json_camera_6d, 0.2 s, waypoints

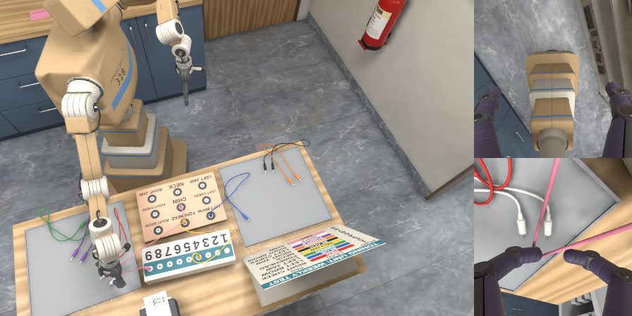R -441 426 1173, -22 68 70, 80 54 -26, 23, tips 0 -21 131, 0 19 131. L -211 -297 1432, -4 48 88, 0 88 -48, 126, tips 0 75 146, 0 -74 147. Base. Camera 1310, 3 -48 -88
{"right": {"position": [-0.441, 0.426, 1.173], "rotation": [0.555, -0.502, 0.663, 0.801, 0.537, -0.264], "gripper": 0.023, "thumb": [0.000, -0.021, 0.131], "index": [0.000, 0.019, 0.131]}, "left": {"position": [-0.211, -0.297, 1.432], "rotation": [0.999, 0.018, 0.031, -0.001, 0.878, -0.478], "gripper": 0.126, "thumb": [0.000, 0.075, 0.146], "index": [0.000, -0.074, 0.147]}, "base": [0.000, 0.000, 0.000]}

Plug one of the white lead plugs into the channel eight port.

{"right": {"position": [-0.451, 0.441, 1.199], "rotation": [0.566, -0.485, 0.666, 0.790, 0.549, -0.272], "gripper": 0.031, "thumb": [0.000, -0.029, 0.135], "index": [0.000, 0.020, 0.131]}, "left": {"position": [-0.211, -0.297, 1.432], "rotation": [0.999, 0.018, 0.031, -0.001, 0.879, -0.477], "gripper": 0.126, "thumb": [0.000, 0.075, 0.146], "index": [0.000, -0.074, 0.147]}, "base": [0.000, 0.000, 0.000]}
